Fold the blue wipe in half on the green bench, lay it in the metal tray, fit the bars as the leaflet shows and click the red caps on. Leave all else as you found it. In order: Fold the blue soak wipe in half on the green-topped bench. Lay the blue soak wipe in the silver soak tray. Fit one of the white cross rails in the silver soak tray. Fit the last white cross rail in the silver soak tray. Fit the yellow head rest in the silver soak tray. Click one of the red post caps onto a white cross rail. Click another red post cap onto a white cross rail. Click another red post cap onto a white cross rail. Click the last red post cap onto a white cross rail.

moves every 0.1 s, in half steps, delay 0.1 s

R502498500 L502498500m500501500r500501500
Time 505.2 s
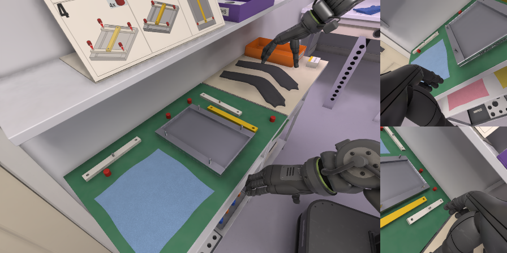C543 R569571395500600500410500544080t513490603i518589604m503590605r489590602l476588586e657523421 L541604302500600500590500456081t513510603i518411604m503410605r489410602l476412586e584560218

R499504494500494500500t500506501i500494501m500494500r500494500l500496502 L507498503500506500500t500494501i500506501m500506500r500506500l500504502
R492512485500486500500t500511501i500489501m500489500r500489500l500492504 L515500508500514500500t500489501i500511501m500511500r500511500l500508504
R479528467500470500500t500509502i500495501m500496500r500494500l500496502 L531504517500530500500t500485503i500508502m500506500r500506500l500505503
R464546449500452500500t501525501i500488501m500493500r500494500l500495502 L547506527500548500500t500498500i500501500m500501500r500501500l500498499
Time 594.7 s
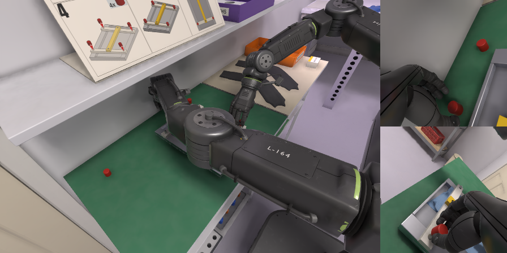C543 R541614373500600500442500418013t513528604i518553605m503553605r489548602l477549592e618546417 L471621402500600500529500404036t513485604i518437606m503436606r489436602l477435592e506567311

hold
hold
R502500500
hold
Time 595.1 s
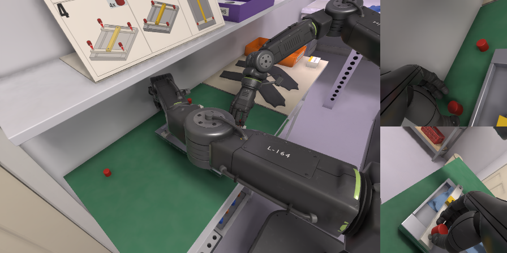C543 R541614373500600500442500418013t513528604i518553605m503554605r489548602l477549592e618546417 L471621402500600500529500404036t513485604i518437606m503436606r489436602l477435592e506567311

hold
hold
Rt500511497i499494499
R502500498t501514495i499493498m500494498
R502504500
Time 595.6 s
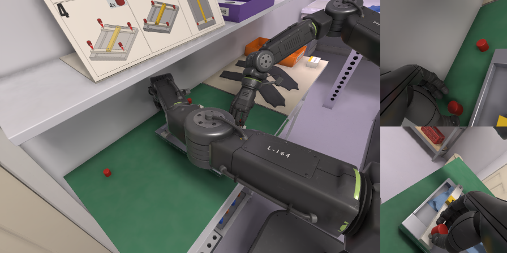C543 R541614373500600500442500418013t513528604i518553605m503554605r489548602l477549592e618547418 L471621402500600500529500404036t513485604i518437606m503436606r489436602l477435592e506567311

R504508499i500492498
R502512500
R502512498
R502514498
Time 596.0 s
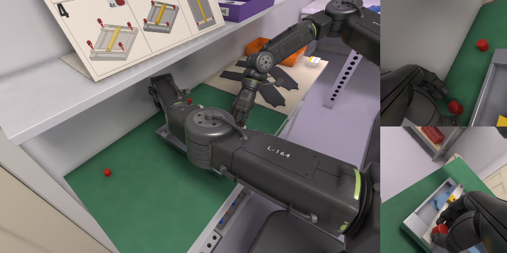C543 R541615374500600500442500418012t513529604i518553605m503554605r489548602l477549592e619547418 L471621402500600500529500404036t513485604i518437606m503436606r489436602l477435592e506567311

R502514498
R500514498
R500514498
R500516498t500515495i499491497m501493497
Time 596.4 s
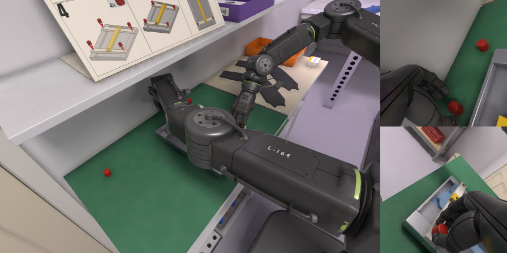C543 R541617374500600500442500418012t513528604i518552605m503554605r489548602l477549592e618549418 L471621402500600500529500404036t513485604i518437606m503436606r489436602l477435592e506567312

R500518498t501518493i499490496
R500520498t501519493i499490496m501493498
R500522498
R500498498t501520492
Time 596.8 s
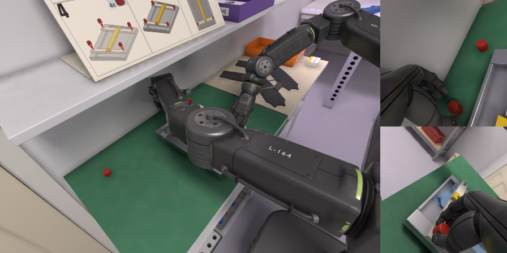C543 R541619374500600500442500418011t513528604i518551604m503552604r489548602l477549592e618549418 L471621402500600500529500404036t513485604i518437606m503436606r489436602l477435592e506567312

Rt502521491m500495498
hold
R500500498
hold
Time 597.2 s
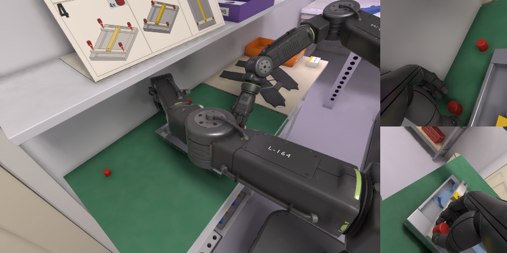C543 R541618374500600500442500418011t513528604i518551604m503553605r489548602l477549592e618550418 L471621402500600500529500404036t513485604i518437606m503436606r489436602l477435592e506567312

hold
R500498498
R500496498
hold
Rt502519493m501493498
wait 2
Rt501510497i499495499m500497499 L501502496t500495500i500506500m500506500r500506500l500504500
Rt500500499i500499500m499500500 L501508496
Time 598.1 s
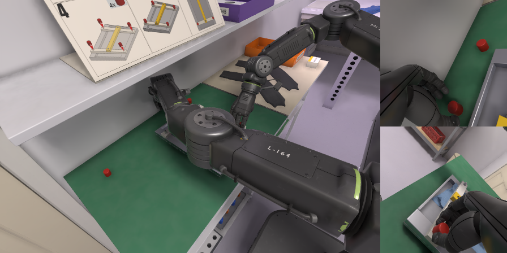C543 R541618374500600500442500418011t513528604i518551605m503553605r489548602l477549592e618550418 L471621402500600500529500404036t513485604i518437606m503436606r489436602l477435592e506567312

Rt500499500i500501500m500501500r500501500l500501500 L501520496i500506499m500506499r500506500
Rt500499500i500501500m500502500r500502500l500502500 L501526496t500496500i500506499m500506499r500506500l500504500
R500492498t500499500i500502500m500503500r500503500l500503500 L501524496t500496500i500506500m500506500r500506500l500504500
R500482498t500498500i500503500m500503500r500504500l500504500 L504516497t500496500i500504500r500506500l500505500
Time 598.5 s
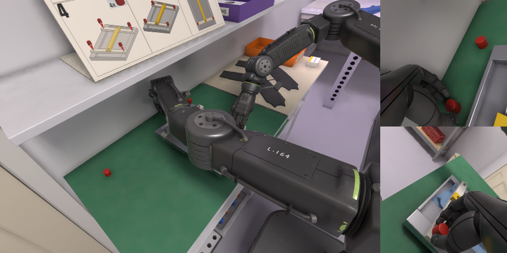C543 R541618374500600500442500418015t513526604i519553605m503554605r489549602l477550592e618549418 L471623402500600500529500404024t513480604i518444605m504443605r489443603l477439592e507569312

R497464505500502500500t500490500i500510500m500508500r500510500l499512500 Lt500496500i500504500m500505500r500506500l500505500
R492452515500508500500t500489500i499511500r500513500l499513500 L503504495t500496500i500505500m500505500r500506500l500506500
R480454542500520500500t500492500i499507500l500510500e510478498 L501500496t500498500m500505500r500506500l500506500
R464466568500532500500r500506500l501505500e504482497 Lt500497499i499501499m500501499r500503499l500507500
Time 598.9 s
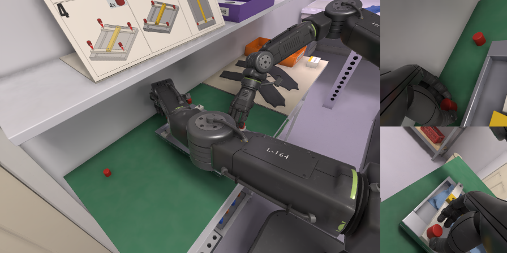C543 R541614375500600500441500419030t513519604i518561605m503561605r489558602l476561592e619548418 L471626402500600500529500404015t513477605i518449605m503449606r489451603l476445592e507570312

R452480594500544500500 Lt501491497i499503498m500501498
R442490608500552500500 L501498496t501485495i499505497m500502498
R439494617502556500500 L502488490t501485496i500507498m500504499
R441498614502556500500e475498494 L503474479t500489497i500506498m500504499
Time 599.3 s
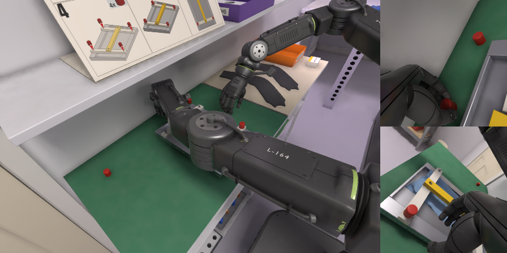C543 R533609388500600499425500434036t513515604i518564605m503563605r489564602l477566592e620546418 L471626402500600500529500404014t513475604i518449605m503449605r489454602l476452592e507570312

R450498597502546502500e477496493 L502454461t500492498
R462496571502536502500 L503440443
R478498542502522502500 L504442418t501490497i499507498m501505498
L505452398t501488497i499507498
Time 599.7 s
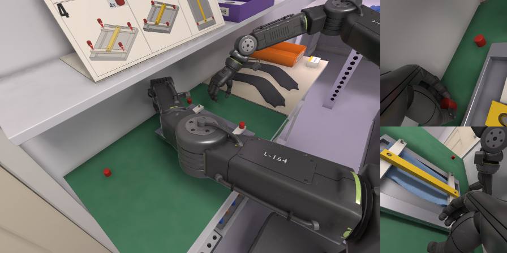C543 R525609405500600499410500456036t513515604i518564605m503563605r489564602l477566592e616545417 L471620398499600500529500404013t513474604i518449605m503449606r489454602l476452592e501566305

Re492504499 L506468384i499508498e449466378
R500498500 L506482380t501488496e459476381
L506492396e473484401
L504494422e484492425
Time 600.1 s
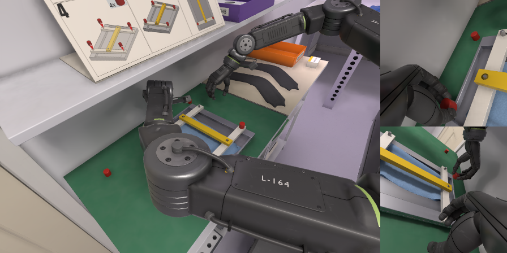C543 R523609408500600500408500461036t513515604i518564605m503563605r489564602l477566592e616545417 L471614380499600501529501404013t513474604i518449605m504449606r489454602l476452592e492559285

L503496455e492498463
R502500500 L503498477e498498484
Lt500490498i500507498m500505498
Lt500493498i500506498m500504498
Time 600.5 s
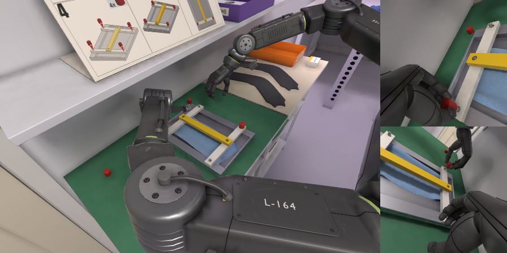C543 R523609408500600500408500461036t513515604i518564605m503563605r489564602l477566592e615545417 L471613371500600500529501404013t513474604i518449605m504449606r489454602l476452592e490558275

hold
Lt500492498i499505498
Lt500491498
L502498500
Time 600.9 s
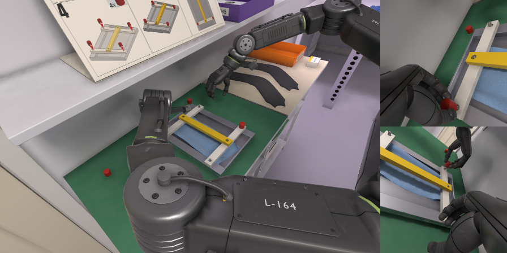C543 R523609408500600500408500461036t513515604i518564605m503563605r489564602l477566592e616545417 L472614370500600500529500404013t513475604i518450605m504449605r489454602l476452592e490558275

L502498502
hold
hold
hold
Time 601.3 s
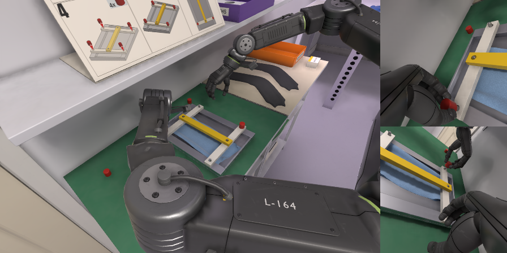C543 R523609408500600500408500461036t513515604i518564605m503563605r489564602l477566592e616545417 L472614371500600500529500404014t513475604i517449605m504449605r489454602l476452592e490558275

Lt500489497i500506498
L502498502t501486496i500507498
L503500504m500505498
L502504502t501485495i500509497m500506498r500501500l500501500
L502510500
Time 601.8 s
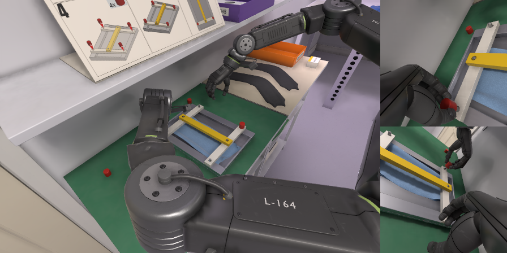C543 R523609408500600500408500461036t513515604i518564605m503563605r489564602l477566592e616545417 L472614371500600500529500404013t512474604i518449605m503449605r489454602l476452592e490558275

L502512498
L502514498t501486496
L502514500i499510497
L502516500t501484495m501507497
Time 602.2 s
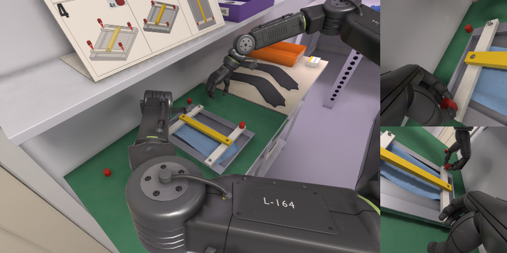C543 R523609408500600500408500461036t513515604i518564605m503563605r489564602l477566592e616545417 L472615371500600500529500404012t512474604i518449605m503449605r489455602l476453592e490559276

L502514500
L502514500t501483494
L502518500t502480493i499510496
L502522500t502478492i499511495m500507497
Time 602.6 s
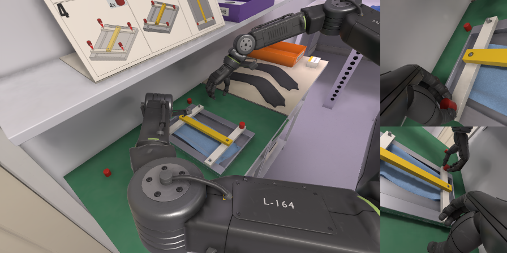C543 R523609408500600500408500461036t513515604i518564605m503563605r489564602l477566592e615545417 L472617371500600500529500404012t512475604i518450605m504449605r489455602l476453592e490560276

L502524500i499510496
L502524498m500506498
L500500500500500500500
hold
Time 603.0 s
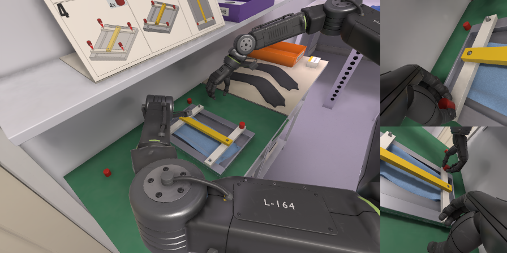C543 R523609408500600500408500461036t513515604i518564605m503563605r489564602l477566592e615545417 L472618371499600501529501404011t512475604i519452604m503450604r489455602l476453592e490561276

L500498500
hold
hold
hold
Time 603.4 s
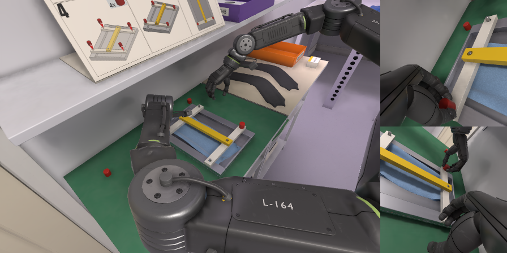C543 R523609408500600500408500461036t513515604i518564605m503563605r489564602l477566592e615545417 L472618371499600501529501404011t512475604i519452604m503450604r489455602l476453592e490560276

L502498500500500498500
hold
hold
L502498500
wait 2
R489504506500506500500 Lt501489497i499505498m500503499
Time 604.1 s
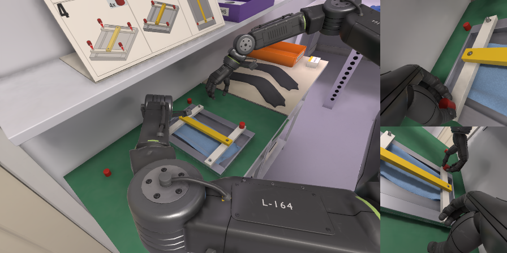C543 R523609408500600500408500461036t513515604i518564605m503563605r489564602l477566592e615545417 L472618371500600500529500404011t512475604i519452605m503450604r489455602l476453592e490560276

R472510516500516500500 Lt500501500i500501500m500501500
R444522533500530500500 L502498500i500499500m500499500r500499500l500499500
R418532547500544500500 L502496500t500501500i500498500m500498500r500498500l500498500
R400538560500554500500e397524461 L502490498t500501500i500497500m500497500r500497500l500497500
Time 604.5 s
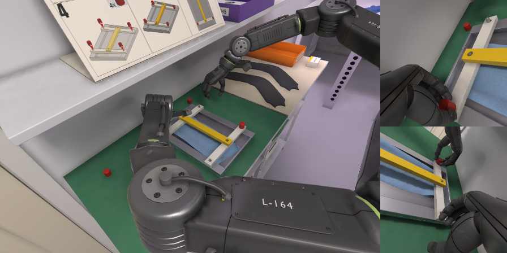C543 R518611411500600500404500471036t513515604i518564605m503563605r489564602l477566592e612546416 L472618371500600500529500404014t512477605i519451605m503449605r489455602l476453592e490560276

R391542565502560502500e385532449 L499480496t500502500i500497500m500497500r500496500l500496500
R394538563502558502500e383540439 L486468486t501507499i500491500m500492500r500488500l500491500
R407534555504550501500 L469462470t501509499i500489500m500490500r500484500l500487500
R433522539503536504500 L441468448498502500500t500506500i499490501l500490500
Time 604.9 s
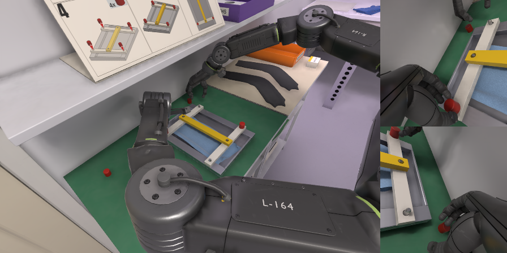C543 R500618422501600499400501502036t513515604i518564605m503563605r489564602l477566592e595551409 L470615371500600501529500404024t512481604i519445605m503443605r489446602l476446592e490559275

R459514523505524503500 L418480430l501491499
L402490418
R494500503502506502500 L395496411t500499500m500499501e498510460
L391496408
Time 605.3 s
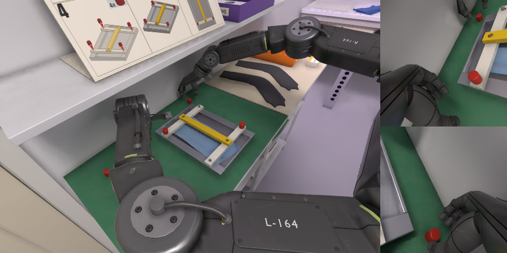C543 R493621426500600500401500516036t513515604i518564605m503563605r489564602l477566592e585556402 L457612359500600500528500404036t512486604i518437606m503437605r489436602l477435591e489560268

L391498408
L396506413
L403516420
L419532432
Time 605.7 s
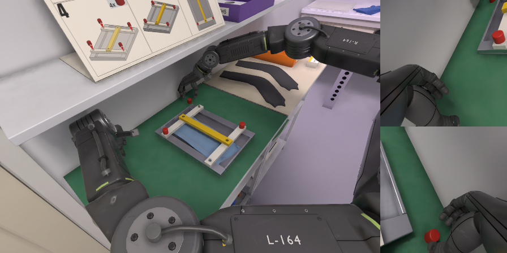C543 R493621426500600500401500516036t513515604i518564605m503563605r489564602l477566592e584556402 L439612345501600500528500404036t513485604i518437606m503436606r489436602l477435591e489562264

L437542445
L457542460
L474534476
L488520486
